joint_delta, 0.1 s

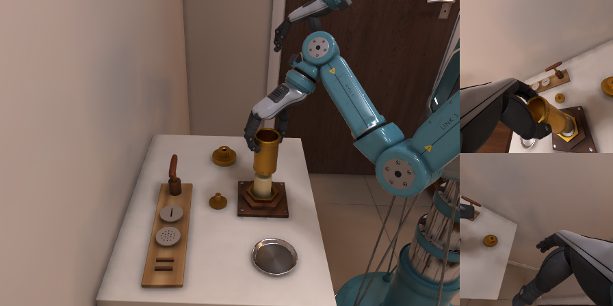R joints 76 27 -75 115 41 -97 79, 468 -67 290, 0 0 -100, 100 0 0, 96, tips 15 -13 123, 21 106 124, 4 106 125. L joints 21 1 -24 111 -31 -114 61, 445 199 174, 0 0 -100, -59 -81 0, 46, tips 15 -15 124, 25 -77 126, 7 -77 125. Torso joints 408. Base. Camera 208 888 657, 35 -74 -58, -90 -44 1

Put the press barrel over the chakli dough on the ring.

R500500500500500499500500t500501500 L497500501495495502507485t502473494i498513498m500514496 B500500500
